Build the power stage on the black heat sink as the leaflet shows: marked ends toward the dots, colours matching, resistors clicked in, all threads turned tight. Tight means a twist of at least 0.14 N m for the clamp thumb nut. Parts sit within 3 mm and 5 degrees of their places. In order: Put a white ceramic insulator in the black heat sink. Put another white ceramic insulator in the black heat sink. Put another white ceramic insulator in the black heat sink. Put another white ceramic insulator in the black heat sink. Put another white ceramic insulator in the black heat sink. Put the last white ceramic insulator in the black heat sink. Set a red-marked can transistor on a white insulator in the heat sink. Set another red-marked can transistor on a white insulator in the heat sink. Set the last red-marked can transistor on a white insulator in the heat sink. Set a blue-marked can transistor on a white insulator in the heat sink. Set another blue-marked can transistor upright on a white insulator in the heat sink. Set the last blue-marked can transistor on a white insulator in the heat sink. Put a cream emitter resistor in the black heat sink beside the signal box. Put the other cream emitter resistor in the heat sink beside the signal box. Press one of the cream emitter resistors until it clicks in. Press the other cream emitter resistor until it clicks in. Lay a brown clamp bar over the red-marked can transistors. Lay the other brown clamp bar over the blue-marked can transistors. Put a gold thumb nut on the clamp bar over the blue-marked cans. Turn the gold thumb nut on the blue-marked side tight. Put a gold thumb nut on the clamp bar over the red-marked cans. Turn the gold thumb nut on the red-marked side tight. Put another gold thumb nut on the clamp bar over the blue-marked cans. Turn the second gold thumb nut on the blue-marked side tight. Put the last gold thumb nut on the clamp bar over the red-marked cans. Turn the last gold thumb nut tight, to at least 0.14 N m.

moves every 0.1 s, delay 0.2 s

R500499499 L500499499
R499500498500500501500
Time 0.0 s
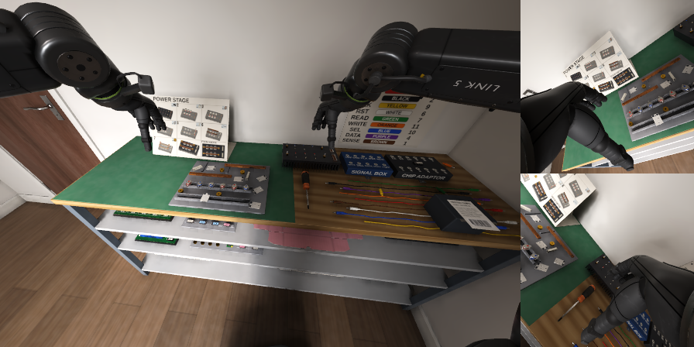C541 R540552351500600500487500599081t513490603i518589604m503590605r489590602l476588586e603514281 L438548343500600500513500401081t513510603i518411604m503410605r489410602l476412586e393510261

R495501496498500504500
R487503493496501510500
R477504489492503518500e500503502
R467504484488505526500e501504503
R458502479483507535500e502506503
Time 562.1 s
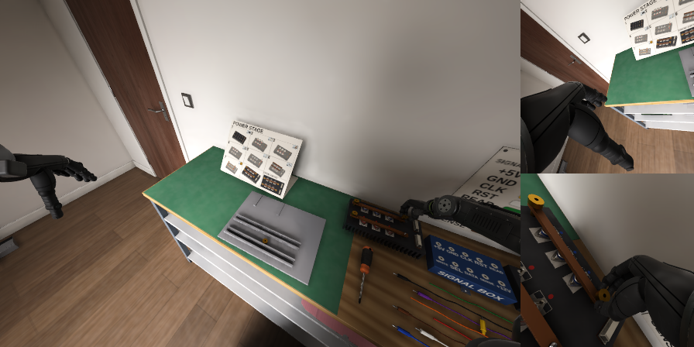C541 R645644353499600499530501596013t512526604i520552605m505551605r492534550l482533545e622564268 L406564311500600499513499401081t513510603i518411604m503410605r489410602l476412586e370543227

R499498501501553499500i498493497l500501499
R500498501501559498500
R500498501501564498500
R500498500501566498500t503510497r499501499l499501499
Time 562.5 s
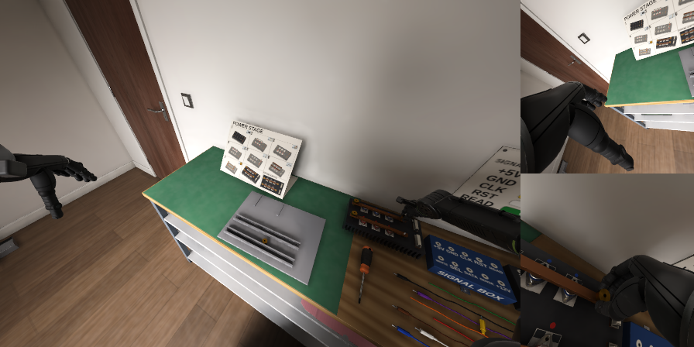C540 R644644354498600500577501563013t512526604i520551605m505551605r492534548l483534544e620565271 L406564311500600500513500401081t513510603i518411604m503410605r489410602l476412586e370543227

R499498500500567499500
R499498500500567499500
R498498499499554500500t504513496i499496499m500495498r500501499
R497498499499534500500
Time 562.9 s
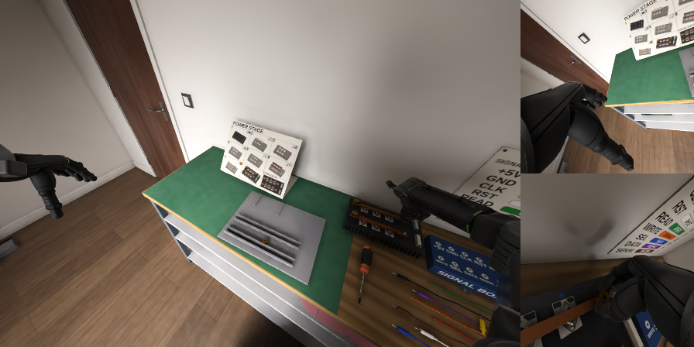C540 R645644354500600501600500492013t511524604i519549604m505550605r491535547l481535543e611572285 L406564311500600500513500401081t513510603i518411604m503410605r489410602l476412586e370543227

hold
hold
Rt505512497m500492497
hold
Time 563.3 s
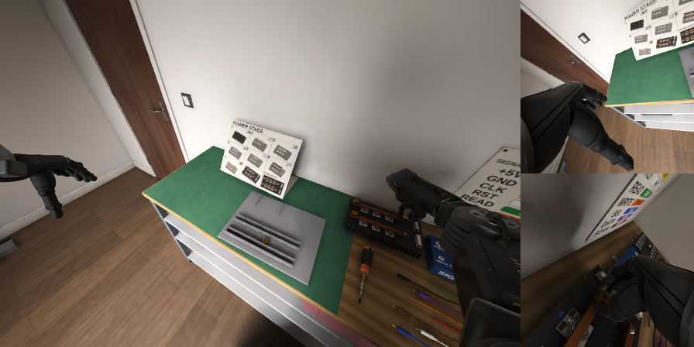C541 R645644354500600501593500464013t511526604i520551605m505552606r491536547l481535543e604575292 L406564311500600500513500401081t513510603i518411604m503410605r489410602l476412586e370543226

Rt503508498i499496499m500495498
R498498500500499500500t501502499i500499499m500499499
R498498500500495500500t500499500i500501500m500501500e505495498
R499499499500484500500t500498500i500501500m500501500
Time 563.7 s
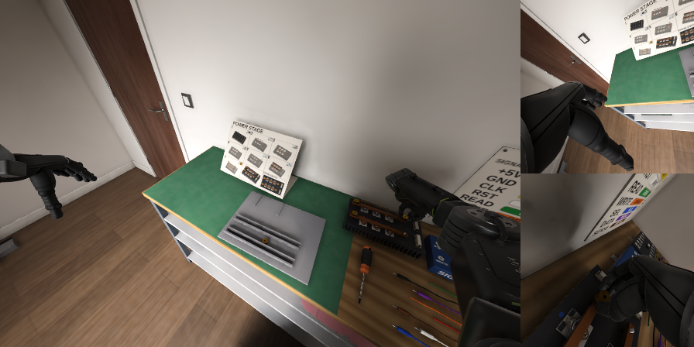C541 R645644354501600501593500463014t511525604i520551605m504552606r491536547l481535543e603575293 L406564311500600500513500401081t513510603i518411604m503410605r489410602l476412586e370543227

R499499499499470501500t500498500i500502500m500501500
R499499498499454501500t500497500i500502500m500502499
R499499498500441501500i500503500m500502499
R500499497500433500500
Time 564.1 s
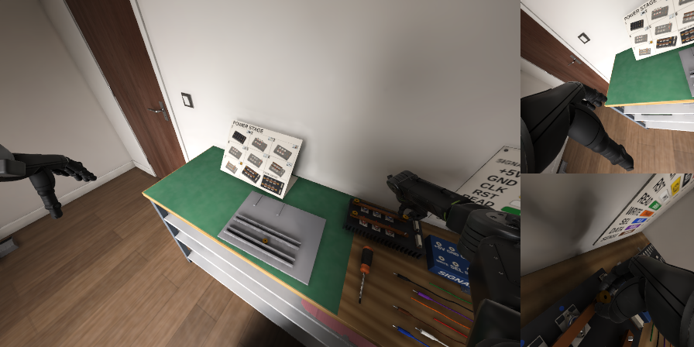C541 R645644354501600500600500492019t511523604i520553605m504555606r491536547l481535543e611571285 L406563311500600500513499401081t513510603i518411604m503410605r489410602l476412586e370543226

R499499497500430500500i500503500m500503500r500500501l500500501
R499499497500433500500t501499500m501502500r500498505l501498504
R499499498500437501500r500499504l501499503
R500499498501444501500r500497504l501499505
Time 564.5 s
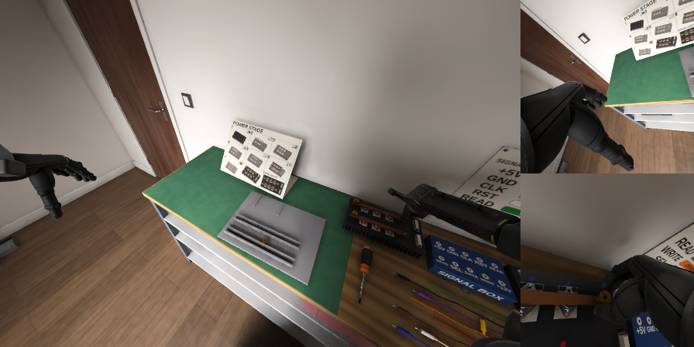C540 R644644354500600499576501565023t511522604i520557605m505558605r492535548l481535544e620566271 L406563311500600500513500401081t513510603i518411604m503410605r489410602l476412586e370543227

R502498499502451500500i500501500r500498503l500499503
R503497500502456500500r500499503l500499503
R503497501502458499500
R501497501501453500500
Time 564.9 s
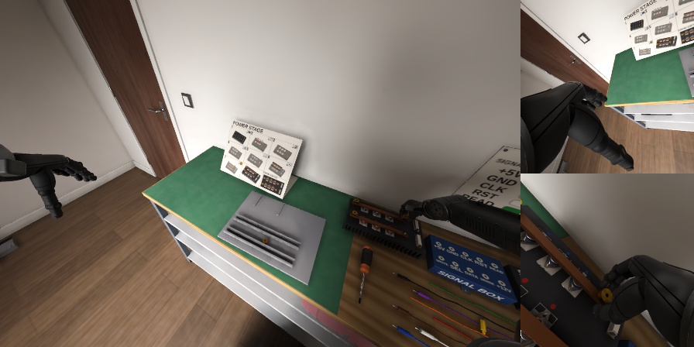C541 R644644353499600498526502597025t512521604i520558605m505558605r492533553l482533549e622565268 L406563311500600500513499401081t513510603i518411604m503410605r489410602l476412586e370543227

R501498501502448500500r500501501l501500501
R498498500502455501500
R497499499503472501500
R497499498r500500501
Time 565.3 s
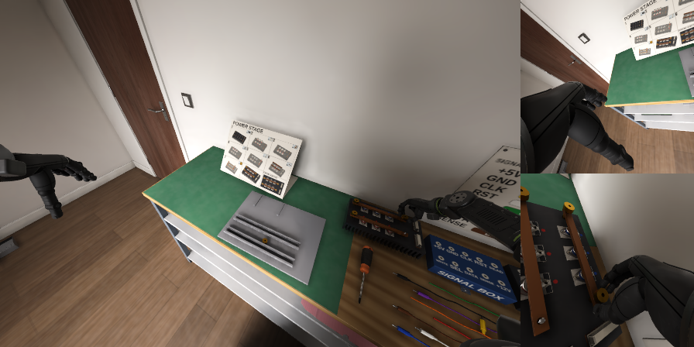C540 R645644354500600499472501596025t512521604i520558605m505558605r492534555l482533550e617573275 L406563311500600500513500401081t513510603i518411604m503410605r489410602l476412586e370543227

hold
R499499497500499500500
hold
hold
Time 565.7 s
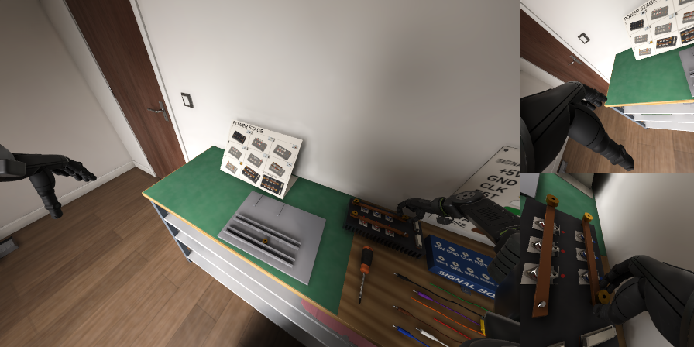C541 R645644353499600500462499592025t512521604i520558605m505558605r492534555l482533550e615574277 L406563311500600500513500401081t513510603i518411604m503410605r489410602l476412586e370543227

R500499500t500502501i500498501m500496500
Rt500503501i500496501m500495500
Rt501504500i500496500m500495500
Rt500505500i500493500m500495500
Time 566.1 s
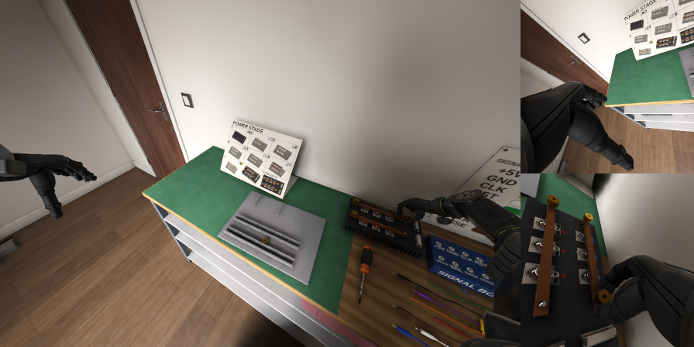C541 R645644354499600500462500592021t512522605i520557606m505555605r492534555l482533550e615575278 L406563311500600499513499401081t513510603i518411604m503410605r489410602l476412586e370543227

Rt500506500i500493500m500495500
Rt500500499m500497500
Rt501505498i499498498m500498498
Rt501511496i499496497m500496497r500500498l500500498
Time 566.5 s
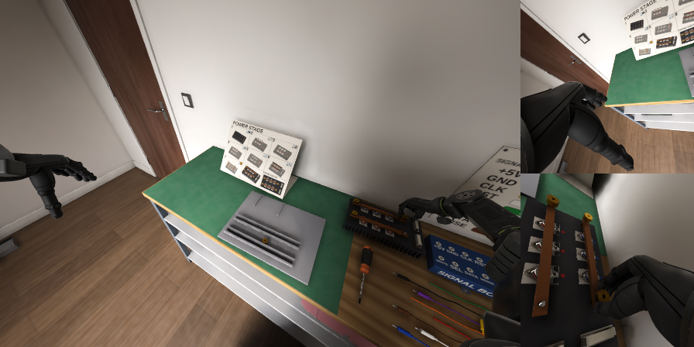C541 R645644354499600500462500592015t512524605i520552607m505552606r492534555l482533550e615575278 L406563311500600500513500401081t513510603i518411604m503410605r489410602l476412586e370543227

Rt502516495i499494497m500494497
Rt502514496r500500497
R499498499500504500500l501500498
R500498499500521499500r500500498
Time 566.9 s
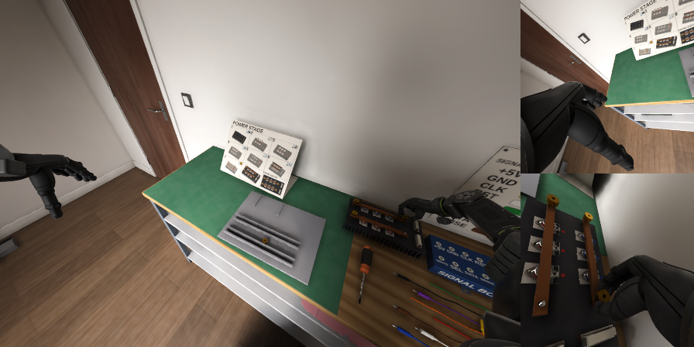C541 R645644354499600500462500592013t512526604i520552605m506551605r492533553l482533548e615575278 L406563311500600500513500401081t513510603i518411604m503410605r489410602l476412586e370543227

R500499499499538499500r500500498l501500498
R499498498500547500500
R498499498502546501500i498493498r500500498l500500498
R497499499502544501500
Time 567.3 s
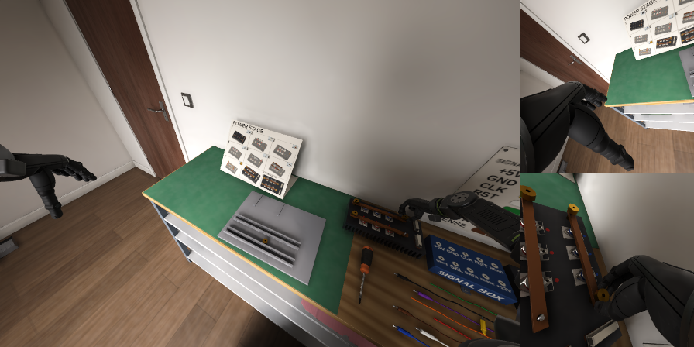C541 R645644353501600498495502600013t513526604i521552605m506550605r492533551l483533546e620569270 L406563311500600500513500401081t513510603i518411604m503410605r489410602l476412586e370543227

R497499499502544501500m499495498r500500498l500500498
R498498500501547500500
R499498500501550499500
R499498501501556498500
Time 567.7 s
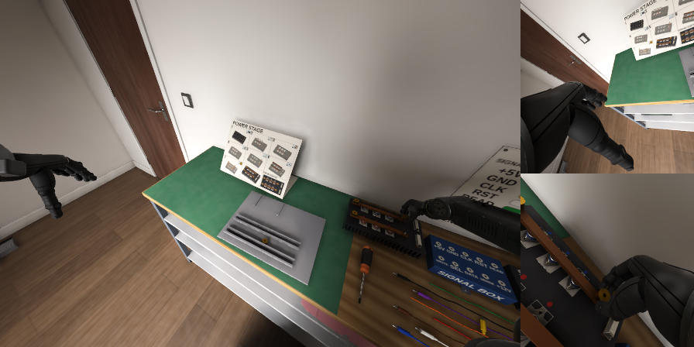C541 R644644353498600499545502589013t511527604i520553606m505552605r492533549l482533544e622565267 L406563311500600499513499401081t513510603i518411604m503410605r489410602l476412586e370543227

R499498501501562498500t504511497i499491497m500493497r500501499l500501499
R500498501501566498500
R500498501500568499500
R499498501500568499500t505513496i498493498m500495498r499501499l500501500
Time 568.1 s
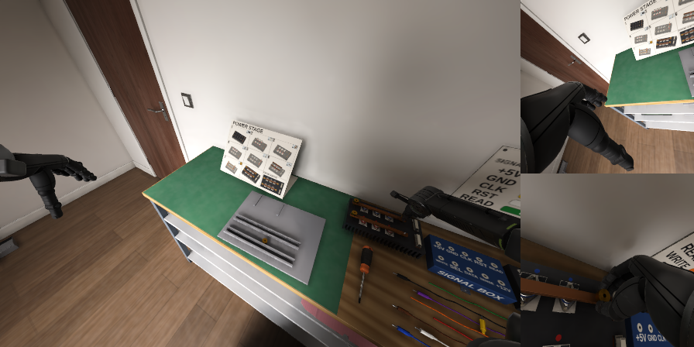C540 R645644354499600501591500541013t511526604i521551605m505551605r492534548l482534543e618568275 L406563311500600500513500401081t513510603i518411604m503410605r489410602l476412586e370543227

R498499500499565500500e451515557
R497498499499546500500t507515496i499496499
R497497500499525499500
R498498500
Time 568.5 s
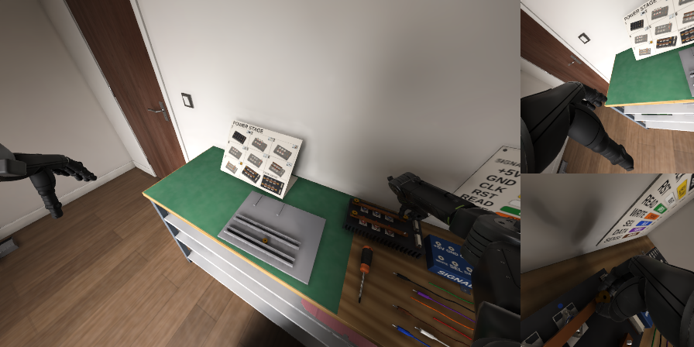C540 R645644354500600501596500472013t510525604i520551605m505551605r491535547l482535543e606574290 L406563311500600500513500401081t513510603i518411604m503410605r489410602l476412586e371543227

Ri498493497m500493497r500501499l500501499
hold
R499498500500501501500
hold
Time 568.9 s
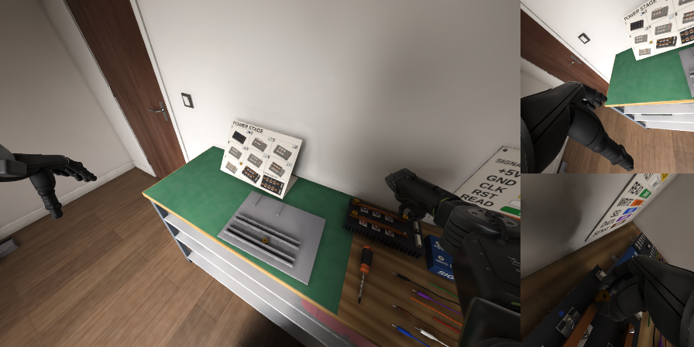C540 R645644354501600501593499464013t511526604i519552605m505552605r491535547l482535542e603574293 L406563311500600500513500401081t513510603i518411604m503410605r489410602l476412586e370543227

hold
Rt504506499i500496499m500497499
R499498500500497500500t501500500i501500500m500499500
R499499500500486500500t500499500i500501500m500501500
R499499499499472500500t500499500i499502500m500501500
R499499499499455501500t500498500i499503500m500502499
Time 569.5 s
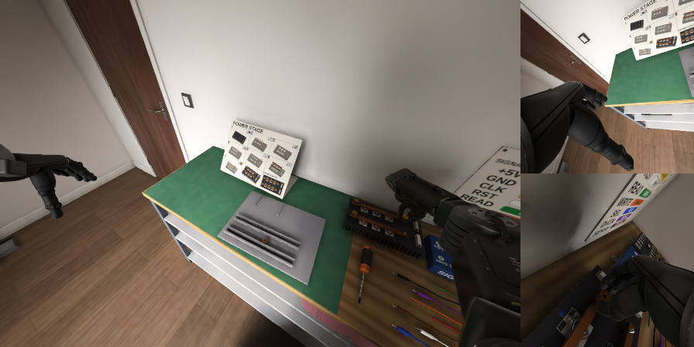C540 R645644354501600501594499466016t511525604i520552605m505553606r491535547l482536542e605574291 L406563311500600500513500401081t513510603i518411604m503410605r489410602l476412586e370543227

R500500498499442501500t500497500i500503500m500502499
R500499497500433501500t500496500i500503500m500503499
R499499496500431501500t501498500r500500501l500500501
R499499496500433501500l500499502
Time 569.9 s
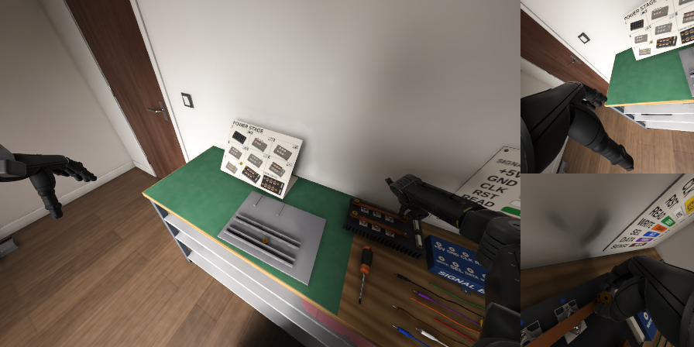C541 R645644354500600500598500518021t511522604i519555605m505556605r491535547l482536542e616569277 L406563311500600499513499401081t513510603i518411604m503410605r489410602l476412586e370543226

R499499497500437501500t501500500i500501500r500499503l500498502
R500498498501443500500t501500500l501498504
R502498499502451500500r500499505l500499502
R503497500502456500500l500500502
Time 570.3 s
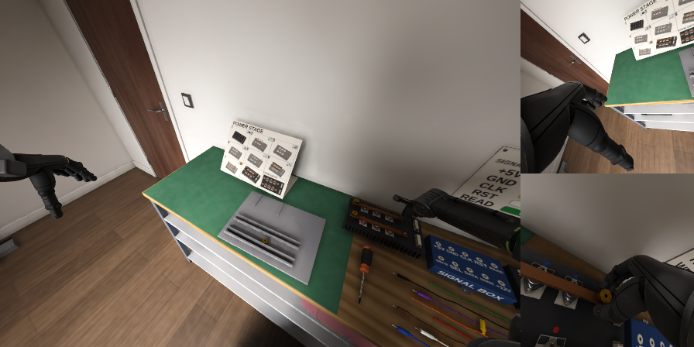C540 R644644353499600499558502582024t512521604i519557605m505558605r492535549l481534544e622565268 L406563311500600500513500401081t513510603i518411604m503410605r489410602l476412586e370543227

R503497501502458500500i501500500l500500501
R501497502501454500500r500500502l501500501
R501497501501448500500r500500502l501500501
R498498500502454501500l500500501
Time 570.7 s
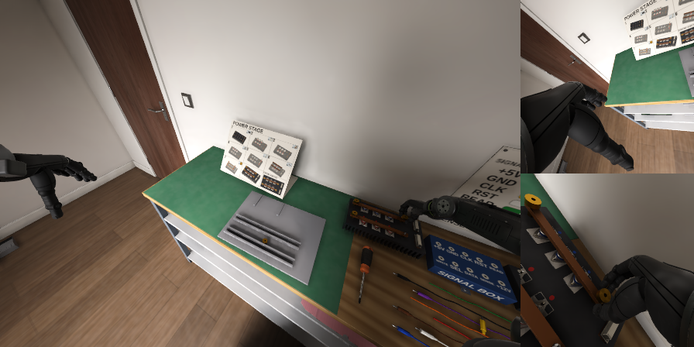C540 R645644353500600498509502600024t512521604i520557605m505558605r492534553l481533547e621568269 L406563311500600500513500401081t513510603i518411604m503410605r489410602l476412586e370543227

R497499498503470501500r500500502l500500501
R497500498l500500501
Rl500500501
Rl500500501
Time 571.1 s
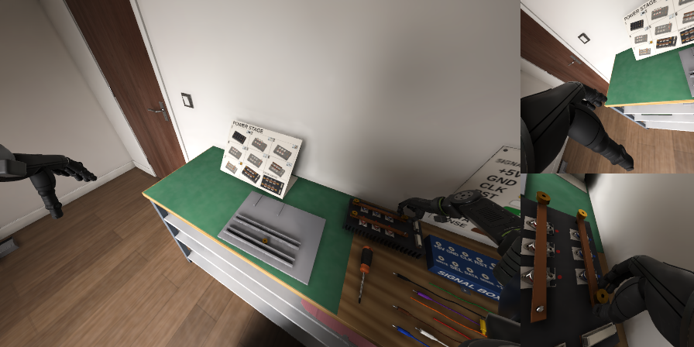C541 R645644354499600500464500593024t512521604i520557605m505558605r492534555l482533548e615575277 L406563311500600499513499401081t513510603i518411604m503410605r489410602l476412586e370543226

hold
Rt500503500i500497500m500498500l501499501
Rt500505500i500495500m500496500
Ri500495500m500496500
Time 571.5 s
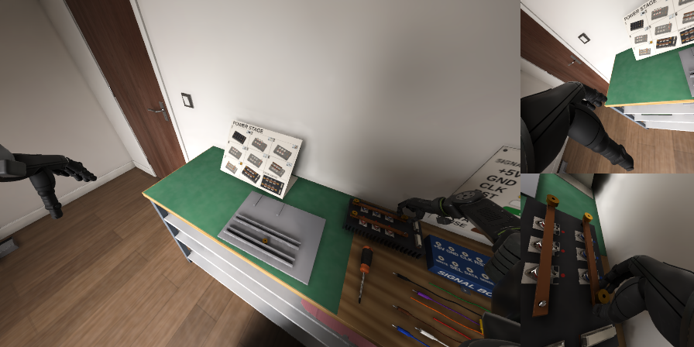C540 R645644354499600500462500592024t512521604i520557605m505558605r492534556l482533549e615575278 L406563311500600500513500401081t513510603i518411604m503410605r489410602l476412586e370543227

Rt500502500i500495500m500496500
Rt500499500i500495500m500496500
Ri500499500m500496500
Rm500495500
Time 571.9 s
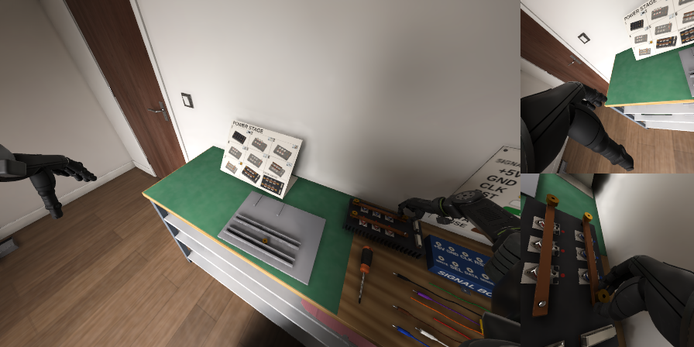C541 R645644354499600500462500592017t512524605i520552606m505553605r492534556l482532550e615575278 L406563311500600500513500401081t513510603i518411604m503410605r489410602l476412586e370543227

Rt501502499i499498499m500499500
Rt501507499i499495499m500499499r500500499
Rt501510498i499494499m500498498r500500497l500500498
R500499498500503500500t501510498i499494498m500496498
R500499499500519500500i499493498l501500498
R500499499499537499500r500500498l501501498
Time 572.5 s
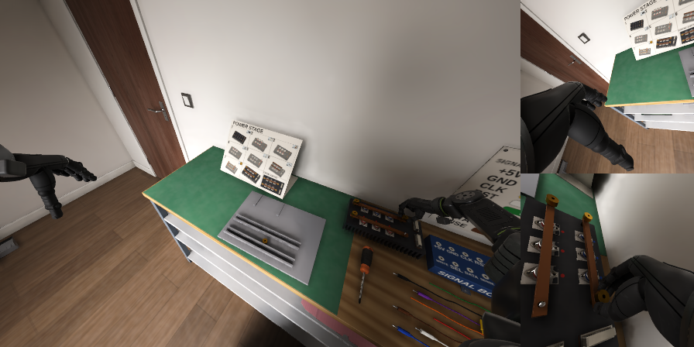C541 R645644354499600500462500593014t512524604i520551606m505551605r492534554l482532549e615575277 L406563311500600500513500401081t513510603i518411604m503410605r489410602l476412586e370543227

R499499498500546500500t501510497r500500498
R499499498501546500500t501511497i498493498m500496499r500500498l500500498
R498499498502543501500t502512497i498492497m500495498r500500498l500500498
R498499499502544500500i498491497m500493497r500500498
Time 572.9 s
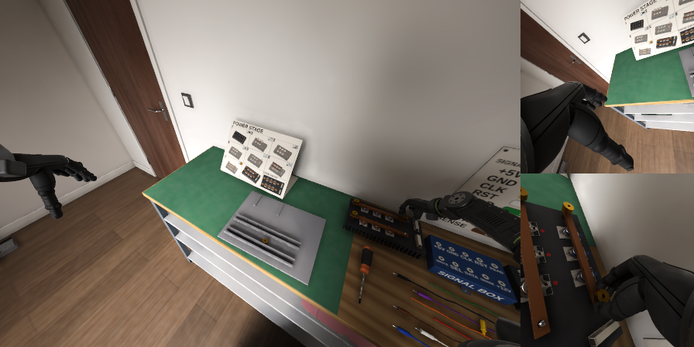C540 R645644354500600498501502600014t512525604i521551606m505551605r492534552l483533546e621568268 L406563311500600500513500401081t513510603i518411604m503410605r489410602l476412586e371543227

R498499499502546500500t503512497r500500498l500500498
R499498500502550499500r500500498l500501498
R499498500501556499500r500501498
R499498501501561498500
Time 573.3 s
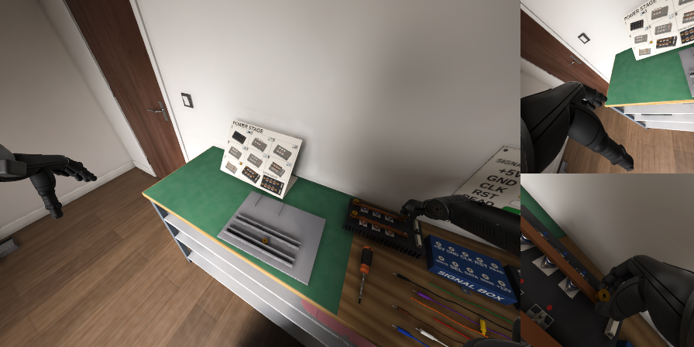C541 R644644353498600499550502587013t511526604i521551606m506552605r492534549l482533544e622565267 L406563311500600499513499401081t513510603i518411604m503410605r489410602l476412586e370543227

R499498501500565498500
R499498501500567498500e471518544
R498498501500566499500t505513496r500501499l500501500
R498499500499563499500
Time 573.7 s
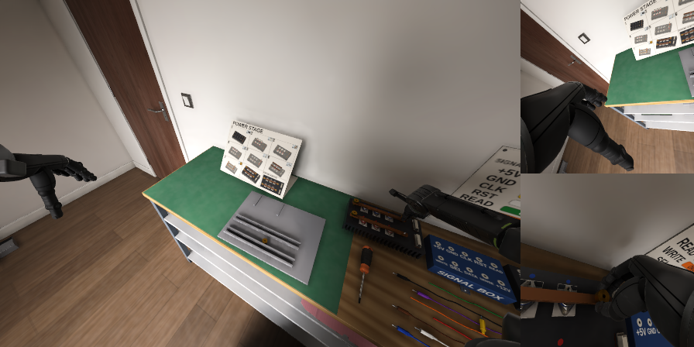C540 R645644354499600500594501534013t511525605i521550606m506551605r492535548l482534543e616571278 L406563311500600500513500401081t513510603i518411604m503410605r489410602l476412586e370543227

R498498500499548499500e458509547
R497498500499529499500
hold
hold
